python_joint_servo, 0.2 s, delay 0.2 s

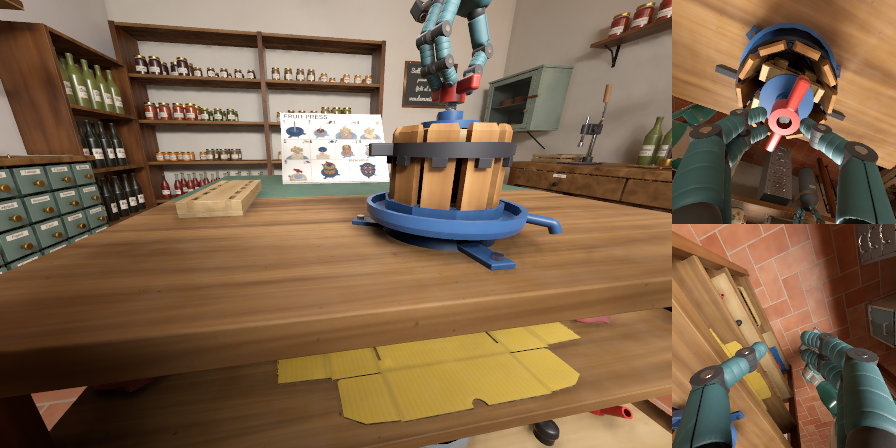R joints 122 70 -84 95 -74 90 15, 531 -213 133, 0 -1 -100, -81 -59 1, 37, tips 0 -28 146, 12 26 146, -12 26 147. L joints 122 67 -70 78 -71 106 28, 551 226 222, -6 -8 -99, 96 -27 -4, 35, tips 0 26 145, 12 -27 146, -12 -26 147. Torso joints 400. Base. Head 46 17. Camera 163 67 132, 67 68 -30, 72 -70 0
right.servo_j([2.131, 1.222, -1.464, 1.667, -1.288, 1.580, 0.268])
right.gripper.move(0.037)
right.move_thumb(0.000, -0.028, 0.146)
right.move_index(0.012, 0.026, 0.146)
right.move_middle(-0.012, 0.026, 0.147)
left.servo_j([2.125, 1.164, -1.221, 1.365, -1.233, 1.852, 0.485])
left.gripper.move(0.035)
left.move_thumb(0.000, 0.026, 0.145)
left.move_index(0.012, -0.027, 0.146)
left.move_middle(-0.012, -0.026, 0.147)
torso.move(0.400)
base.move(0.000, 0.000, 0.000)
head.move(0.798, 0.300)

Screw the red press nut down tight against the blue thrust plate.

right.gripper.move(0.036)
left.servo_j([2.138, 1.214, -1.209, 1.617, -1.229, 1.829, 0.676])
left.gripper.move(0.093)
left.move_thumb(0.000, 0.056, 0.145)
left.move_index(0.012, -0.055, 0.146)
left.move_middle(-0.012, -0.055, 0.147)
head.move(0.797, 0.300)
